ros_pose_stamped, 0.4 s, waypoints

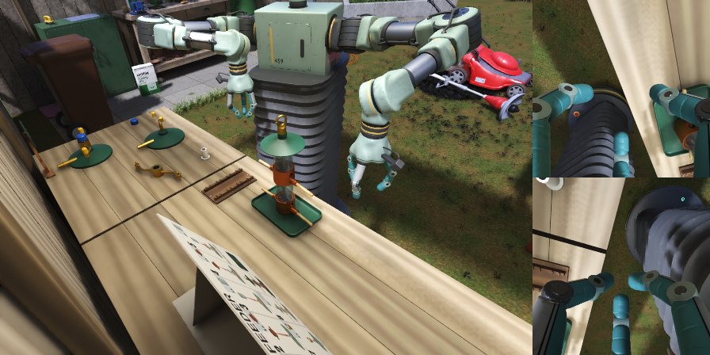R 298 -97 160, 0 0 -100, -84 54 0, 18, tips 0 -17 147, 15 9 147, -14 8 146. L 510 394 141, 4 -2 -100, 98 -17 4, 66, tips 0 41 147, 36 -21 147, -35 -21 147. Base. Camera 1158 498 663, -68 -41 -61, -47 88 -7
right_pose: {position: {x: 0.2984, y: -0.0966, z: 0.1602}, orientation: {x: -0.477, y: 0.879, z: 0.000, w: 0.000}}
right_gripper: {position: 0.0183}
right_thumb: {thumb_x: 0.0000, thumb_y: -0.0174, thumb_z: 0.1469}
right_index: {index_x: 0.0148, index_y: 0.0088, index_z: 0.1466}
right_middle: {middle_x: -0.0145, middle_y: 0.0085, middle_z: 0.1463}
left_pose: {position: {x: 0.5095, y: 0.3939, z: 0.1405}, orientation: {x: 0.764, y: 0.645, z: 0.010, w: 0.020}}
left_gripper: {position: 0.0664}
left_thumb: {thumb_x: 0.0000, thumb_y: 0.0415, thumb_z: 0.1467}
left_index: {index_x: 0.0356, index_y: -0.0205, index_z: 0.1467}
left_middle: {middle_x: -0.0355, middle_y: -0.0206, middle_z: 0.1467}
base: {forward: 0.0000, left: 0.0000, turn_left: 0.000}

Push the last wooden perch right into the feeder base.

finished: true
